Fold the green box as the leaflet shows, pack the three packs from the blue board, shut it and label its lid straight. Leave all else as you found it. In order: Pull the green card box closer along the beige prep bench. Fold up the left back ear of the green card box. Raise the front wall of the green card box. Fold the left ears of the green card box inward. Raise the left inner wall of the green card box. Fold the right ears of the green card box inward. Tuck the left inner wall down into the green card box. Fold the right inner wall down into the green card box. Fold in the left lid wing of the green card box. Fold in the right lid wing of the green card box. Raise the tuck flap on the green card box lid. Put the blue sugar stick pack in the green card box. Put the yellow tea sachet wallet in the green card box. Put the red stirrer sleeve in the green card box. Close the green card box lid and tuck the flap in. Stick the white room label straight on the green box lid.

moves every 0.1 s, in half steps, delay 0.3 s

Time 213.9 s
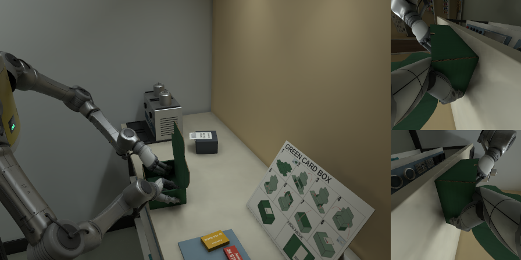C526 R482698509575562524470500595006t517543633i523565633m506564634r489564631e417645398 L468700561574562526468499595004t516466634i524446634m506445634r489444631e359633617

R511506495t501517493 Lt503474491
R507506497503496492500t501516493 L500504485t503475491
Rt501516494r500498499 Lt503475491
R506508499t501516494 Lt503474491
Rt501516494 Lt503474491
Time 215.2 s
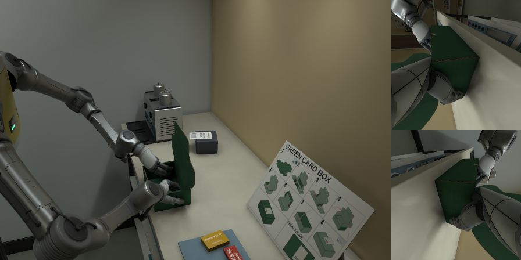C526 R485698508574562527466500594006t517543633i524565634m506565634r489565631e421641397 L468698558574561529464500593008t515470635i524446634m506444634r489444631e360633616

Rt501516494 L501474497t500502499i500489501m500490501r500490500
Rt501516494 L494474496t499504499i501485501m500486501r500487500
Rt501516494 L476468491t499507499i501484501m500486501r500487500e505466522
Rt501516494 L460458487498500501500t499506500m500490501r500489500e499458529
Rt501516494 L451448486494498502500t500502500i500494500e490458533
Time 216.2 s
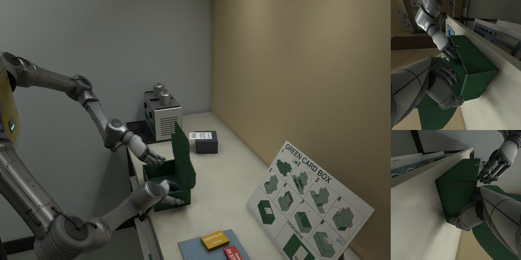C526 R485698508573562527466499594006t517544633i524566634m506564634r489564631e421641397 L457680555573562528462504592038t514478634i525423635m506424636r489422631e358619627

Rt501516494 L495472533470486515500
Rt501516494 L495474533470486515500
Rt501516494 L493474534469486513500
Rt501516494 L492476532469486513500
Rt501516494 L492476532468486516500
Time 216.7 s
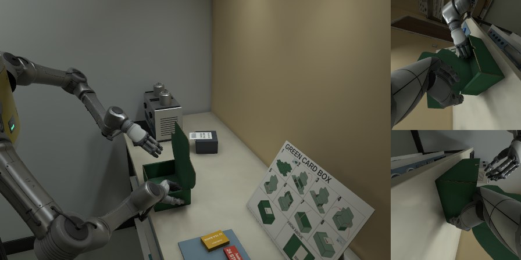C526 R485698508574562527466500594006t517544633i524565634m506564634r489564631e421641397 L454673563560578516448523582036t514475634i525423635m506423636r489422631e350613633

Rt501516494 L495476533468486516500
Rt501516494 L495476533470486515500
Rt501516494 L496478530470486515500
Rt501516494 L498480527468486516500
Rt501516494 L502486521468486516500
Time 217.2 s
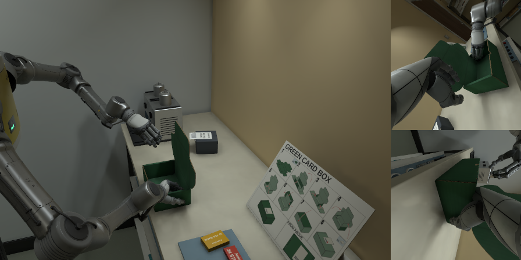C526 R485698508574562527466500594006t517544633i524565634m506564634r489564631e421641397 L452667571548588497434538565036t514476634i525423635m506423636r489422631e342608637

Rt501516494 L508490514469486513500
Rt501516493 L511494510469486513500
Rt501516493 L512496508470486515500
Rt501516494 L512496508470486515500
Rt501516494 L512498508468486516500
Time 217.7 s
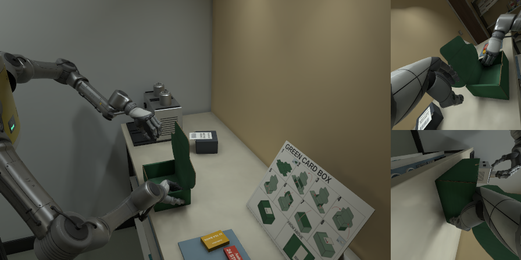C526 R485698508574562527466500594006t517544633i524565634m506564634r489564631e421641397 L451663576537590476422544544036t514476634i525423635m506423636r489422631e340605638

Rt501516494 L512498508468486516500
Rt501517494 L512498508470486515500
Rt501516494 L512498508470486515500
Rt501517494 L512498508470486515500
Rt501516493 L512500508470486515500
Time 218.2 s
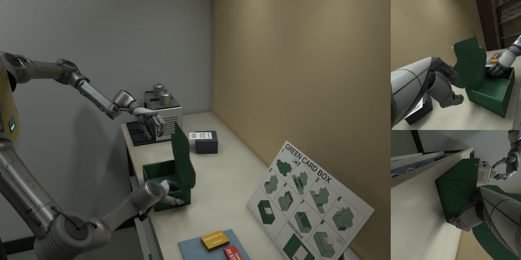C526 R485698508574562527466500594006t517543633i524565634m506564634r489564631e421641397 L454662578529584454411541520036t514476634i525423635m506423636r489422631e341605638

Rt501516493 L509500507470486515500
Rt501516493 L510498509468486516500
Rt501516494 L512498508468486516500
Rt501516494 L511498506470486515500
Rt501516494 L511500506470486515500
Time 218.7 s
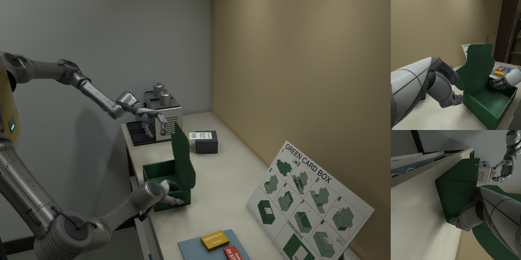C526 R485698508574562527466500594006t517544633i524565634m506564634r489564631e421641397 L456661579525571434405531498036t514476634i525423635m506423636r489422631e342605638

Rt501517494 L509500507470486515500
Rt501516494 L509500505470486515500
Rt501516494 L515502504470486515500
Rt501516493 L535504505473488514500
R502518499503498492500t501516493 L551504502480490509500
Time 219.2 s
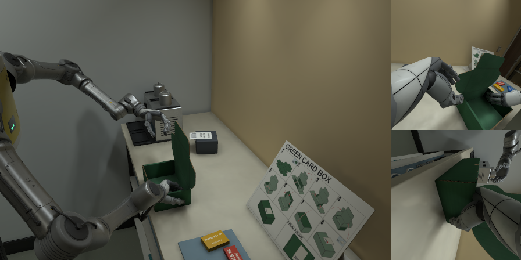C526 R485698508574562527466500594006t517544633i524565634m506564634r489564631e421641397 L459660581525553419403513479036t514476634i525423635m506423636r489422631e344606637

Rt501516494 L556506498489494505500
Rt501516494 L544506496
Rt501517494 L525502498
Rt501517494
Rt501517494
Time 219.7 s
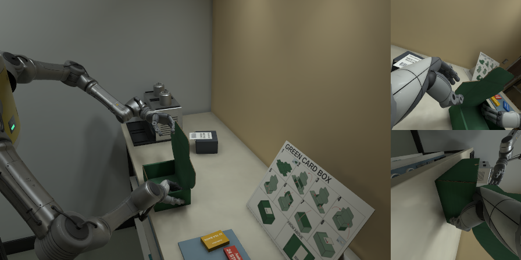C526 R485698508573562527466500594006t517543633i524565634m506564634r489564631e422641397 L470661581528539412405500470036t514476634i525423635m506423636r489422631e354606634

Rt501516493
Rt501516493
Rt501516493
Rt501516494 L503502497
Rt501516494
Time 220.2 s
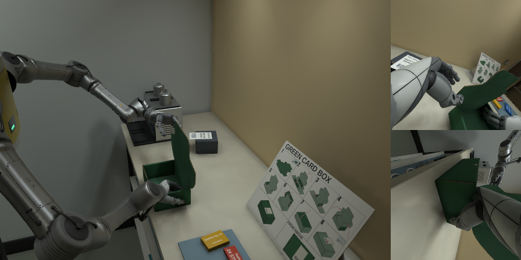C526 R485698508573562527466500594006t517543633i524565634m506564634r489564631e421641397 L471661581528539412405500470036t514476634i525423635m506423636r489422631e355607633

Rt501516494
Rt501517494
Rt501517494
Rt501517494 Lm500501500
Rt501517493 L502506490501498502500t501497500i500504500m500505500r500504500
Rt501516493 L504516479t501496500m500505500r500505500
Rt501516493 L506522465503498501500t501496500i500504500m500505500r500505500
Rt501516493 L513524453503498501500t501496500i500504500m500503500r500504500
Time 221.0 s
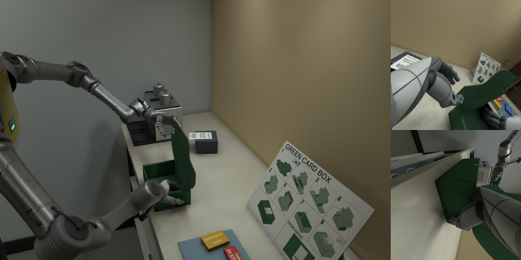C526 R485698508573562527466500594006t517544634i524565634m506564634r489564631e421641397 L472661581528540413405500469034t514475634i525424635m506425636r489423631e355608633

Rt501516494 L516526445m500502500
Rt501516494 L517526445t500499500i500501500
Rt501516494 L515522454t500493498i499504499m500503499
Rt501517494 L511516465t500499500i500501500m500501500
Rt501517494 L506510478t500497500i500502500m500501500
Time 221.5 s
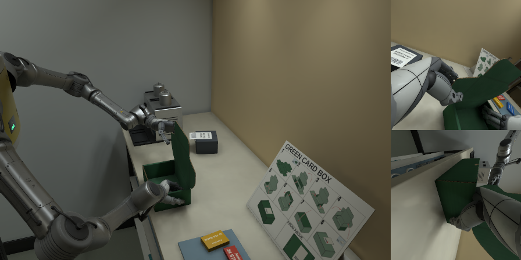C526 R485698508573562527466499594006t517543633i524565634m506564634r489564631e421641397 L475668569529541413405500468024t515470634i525430635m506430636r489429631e356621627

Rt501517494 Lt499504501i500498500m500499500
Rt501516493 L501500497t500501501i500499500m500499500
Rt501516493
Rt501516493 Li500499500m500501500
Rt501516494 Lt501497500i500503500m500504500r500504500
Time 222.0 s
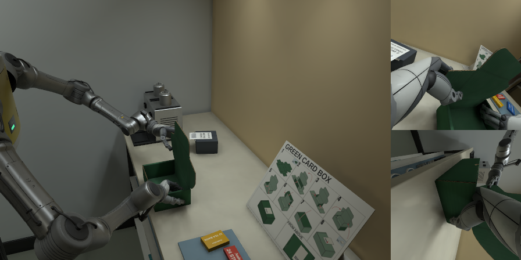C526 R485698508573562527466499594006t517544633i524565634m506564634r489564631e421641397 L477670564529541413405500468022t515469634i525430635m506431635r489430631e357626623

Rt501516494 Lt501494500m500505500r500505500
Rt501516494 Li500504500m500505500r500505500
Rt501517494 Lt501495500i500504500m500505500r500505500
Rt501517494 Lt501495500i500504500m500505500r500505500
Rt501517493 Lt501495500i500504500m500505500r500505500
Rt501516493 Lt501495500i500504500m500505500r500505500
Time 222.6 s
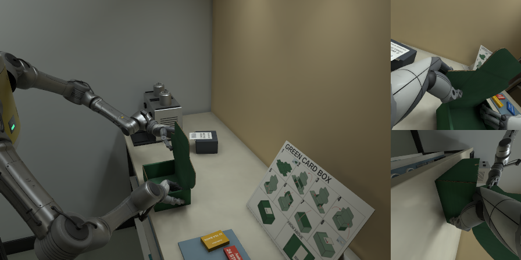C526 R485698508573562527466499594006t517543633i524565634m506564634r489564631e421641397 L477670564529541413405500468010t516462634i525435635m506437635r489436631e357626623

Rt501516493 Lt501495500i500504500m500505500r500505500
Rt501516494 Lt500500499i500504500m500500499r500504500
Rt501516494 Lt500500499i500504500r500501500
Rt501516494 Li500505500
Rt501517494 Lt501492498i500501499m500503499r500502499
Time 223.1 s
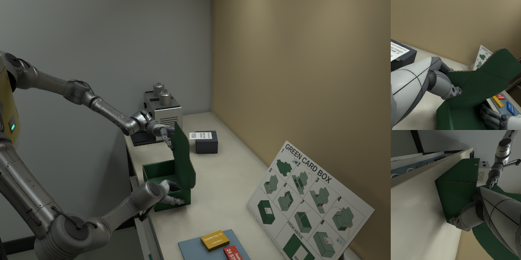C526 R485698508573562527466499594006t517544633i524565634m506564634r489564631e422641397 L477670564529541414405500468001t517458635i525441635m506442636r489442632e357626623

Rt501517494 Lt502486496i499503498m500505499
Rt501516493 Lt502482495i498505497m500506499
Rt501516493 Lt502484495r500503499
Rt501516493 Lt501485495
Rt501516494 Lt501486495i499507497m499506497
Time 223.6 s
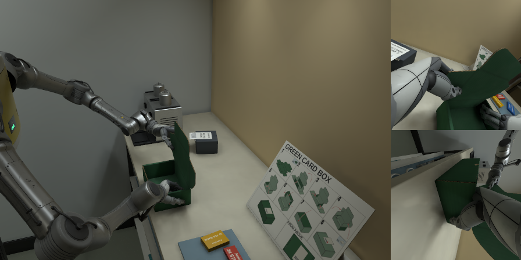C526 R485698508573562527466499594006t517544633i524565634m506564634r489564631e421641397 L477670564529541413405500468000t517457634i525442635m507442635r489443632e357626623

Rt501516494 Lt501486495
Rt501516494 Lt501486495
Rt501516494 Lt501485494e503508492
Rt501516494 Lt501485495i499506498
Rt501516494 Lt501485495e501512491
Rt501516494 Lt501486495e500518489
Rt501516494 Lt501486495e500518489
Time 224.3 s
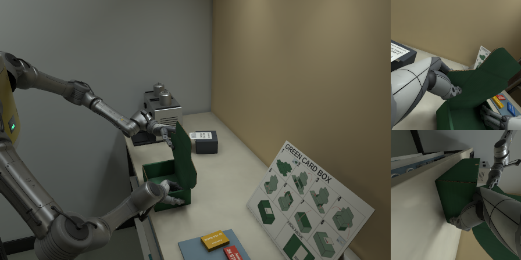C526 R485698508573562527466499594006t517544633i524565634m506565634r489564631e421641397 L477670564529541414405500468000t517457634i524442635m506443635r489444631e357627622

Rt501516494 Lt501486495e500518489
Rt501516494 L499502498500494500500t501486495
Rt501516494 L498502496500486500500t501486495m500506497
Rt501516494 L498500494500478500500t501486495
Rt501516494 L495500493498470501500t501486495
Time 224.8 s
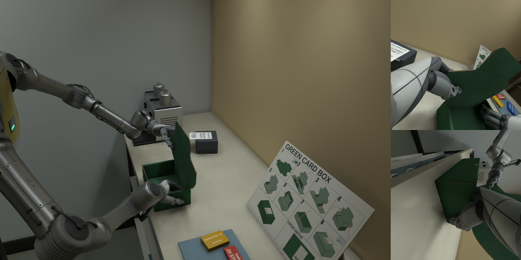C526 R485698508573562527466499594006t517544633i524565634m506565634r489564631e422641397 L476670564531541414406500466000t517457635i524442635m506443635r489443632e356631620

Rt501516494 L494500492498464501500t501486495
Rt501516494 L494502492500462500500t500486495
Rt501516494 L494502492500462500500t500486495e472556455
Rt501516494 L494502492500462500500t500486495i499505498
Rt501516494 L495500489500462500500t500486495r500505498
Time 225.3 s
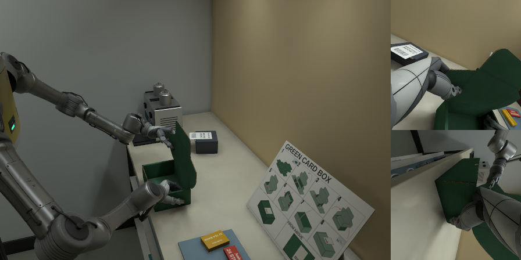C526 R485698508573562527465499594006t517544633i524565634m506565634r489565631e422641397 L476670564552541425418500442000t517457635i524442635m506442635r489442632e347643614

Rt501516494 L495502489498462501500t500486495m500507496
Rt501516493 L498502490498462501500t500486495
Rt501516493 L497502488500462500500t500486495e501544432
Rt501516494 L497502488500462500500t500486495i500504498
R502518499t501516494 L497502488498462501500t500486495m499508496
